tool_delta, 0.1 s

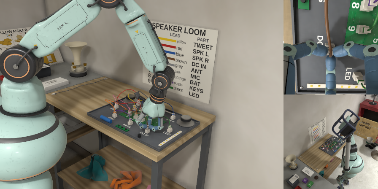R 37 571 993, -19 96 22, 91 9 41, 8, tips 0 -14 133, 10 7 133, -8 5 130. Base. Camera 603, 1 39 92, 100 -2 0

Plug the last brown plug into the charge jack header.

R500501500500500500492t500503498i497495497m499500500 B500500500
